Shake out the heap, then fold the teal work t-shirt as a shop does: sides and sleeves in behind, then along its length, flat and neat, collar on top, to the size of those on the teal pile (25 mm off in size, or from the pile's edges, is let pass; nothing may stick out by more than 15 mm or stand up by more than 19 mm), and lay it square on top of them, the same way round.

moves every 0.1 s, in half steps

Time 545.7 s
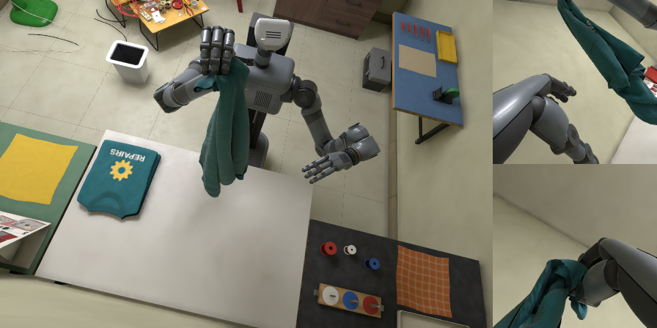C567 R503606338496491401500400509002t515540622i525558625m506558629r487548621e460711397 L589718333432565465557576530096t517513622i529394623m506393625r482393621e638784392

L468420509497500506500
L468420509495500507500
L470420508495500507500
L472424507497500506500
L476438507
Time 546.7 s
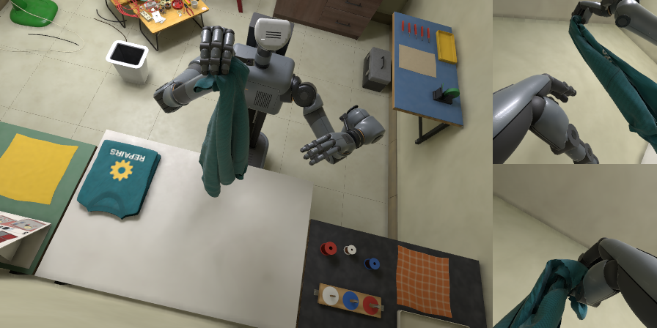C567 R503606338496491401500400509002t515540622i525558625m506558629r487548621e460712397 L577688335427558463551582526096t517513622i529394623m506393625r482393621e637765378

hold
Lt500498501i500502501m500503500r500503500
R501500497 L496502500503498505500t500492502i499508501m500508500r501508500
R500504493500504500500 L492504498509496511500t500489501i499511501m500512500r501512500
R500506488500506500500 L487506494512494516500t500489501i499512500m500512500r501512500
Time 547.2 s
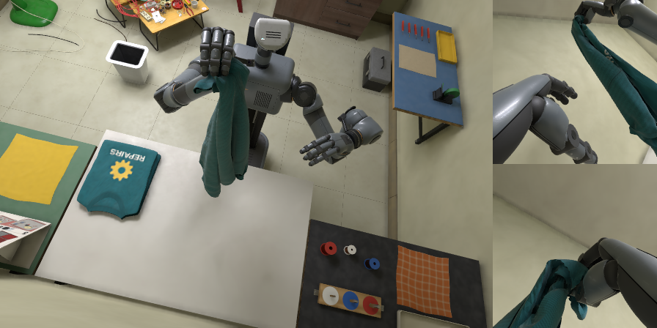C567 R503606338494491401501400509002t515540622i525558625m506558629r487548621e461712397 L576688335426556463547583530087t517505624i528403625m506401625r483401621e637767379

R501508486500506500500 L483508491515494522500t500489500i499511500m500512500r501512500
R500508484500506500500 L482508492516494523500t500489500i499512500m500512500r501512500
R498508485500508500500 L482508492516492523500t500489500i500505500m500510500r500505500
R499508487500508500500 L480510493516492523500t500496500i500505500m500505500r500505500
R501508486500506500500 L480510493516492523500t500497500m500503500
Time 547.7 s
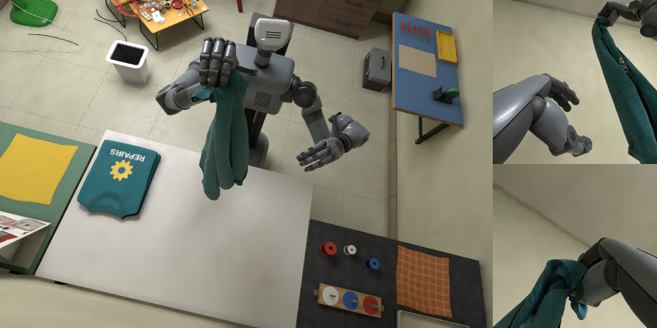C567 R503608333488491401501400509002t515540622i525558625m506558629r487548621e462713396 L570690333417544465527585545056t517490624i527416625m506418625r484416621e634775382

R501508486498506501500 L482508492516492523500t500497500r500503500
R500508484498508501500 L482510492516494523500t500486498i499508499m500505499
R500508484500508500500 L480510493515494522500t500499500i500501500m500501500e470528504
R501508486499506498500 L480510493516492521500m500499500e467528503
R501508486499506498500 L481508495517492522500
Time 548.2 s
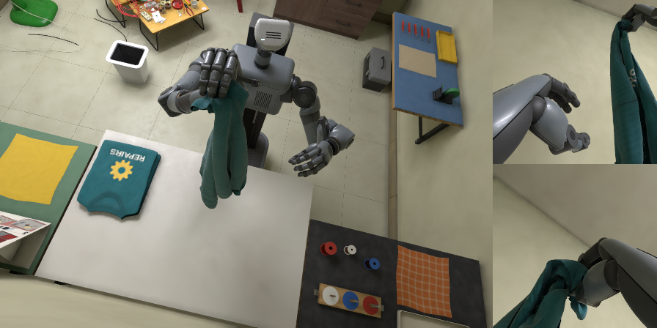C567 R503611329482491402502400509002t515540622i525558625m506558629r487548621e464714394 L565692331412532465507582557046t517483623i526421625m506421624r484418621e627783383

R498508485500508500500 L481508495516492523500
R499506487500508500500 L480510493516494523500
R501506486500506500500 L480510493516494523500
R500508484500506500500 L480510493515492522500
R500508484500508500500 L480510493515492522500
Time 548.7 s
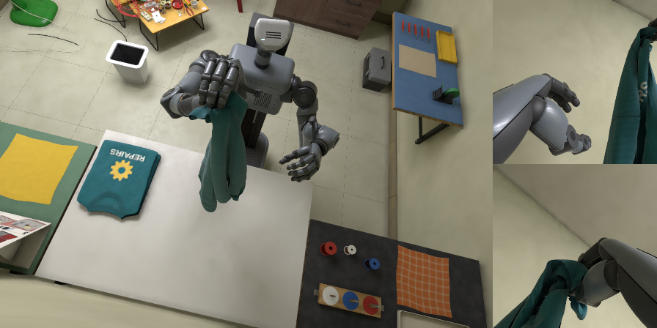C567 R503613325475491404502400509002t515540622i525558625m506558629r487548621e466714393 L560694329409517462484570570051t517487624i527420625m506419624r484418621e616790385

R500508484500508500500 L480508493516494523500
R501508486500506500500 L480508493517494522500
R499508487500506500500 L480510493516492521500
R499508487500508500500 L478510494515492522500
R501508486498508501500 L478510494516492523500e459512512
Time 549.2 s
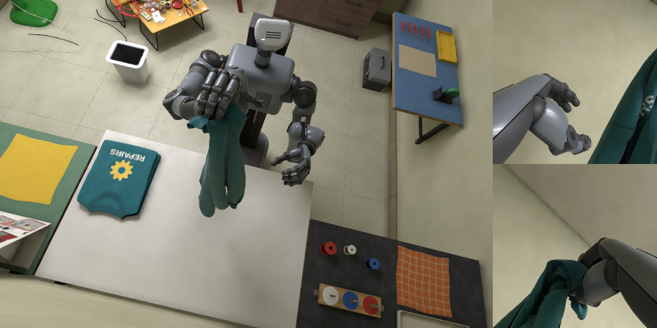C567 R502616320468491406503400508002t515540622i525558625m506558629r487548621e469715392 L554696327410503457465553578051t517487624i527420625m506419624r484418621e601795388

R500508484498506501500 L478508494516494523500e477506508
R500508484500506500500 L480508493516494523500e485504506
R500508484500508500500 L480510493517492522500e485502506
R501506486500508500500 L481510495516492521500e484502504
R501508486500506500500 L479508496515494522500e485500502
